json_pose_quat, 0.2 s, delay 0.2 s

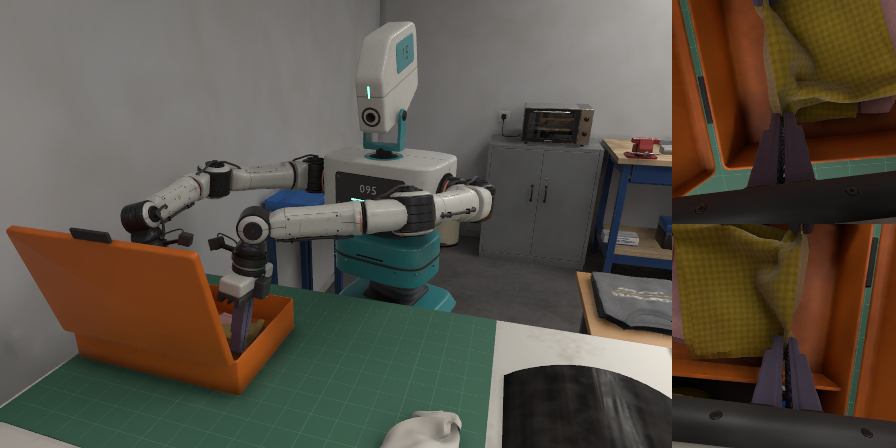R 628 -178 58, 2 30 -95, 96 25 10, 4. L 591 -39 63, 14 -14 -98, -96 -25 -10, 3. Base. Camera 1172 608 629, -77 -53 -34, -56 83 -1
{"right": {"position": [0.628, -0.178, 0.058], "rotation": [0.085, -0.600, -0.785, -0.127], "gripper": 0.004}, "left": {"position": [0.591, -0.039, 0.063], "rotation": [0.013, 0.785, -0.612, 0.097], "gripper": 0.003}, "base": [0.000, 0.000, 0.000]}

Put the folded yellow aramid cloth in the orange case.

{"right": {"position": [0.632, -0.178, 0.054], "rotation": [0.080, -0.600, -0.786, -0.128], "gripper": 0.006}, "left": {"position": [0.594, -0.038, 0.058], "rotation": [0.010, 0.784, -0.612, 0.100], "gripper": 0.000}}
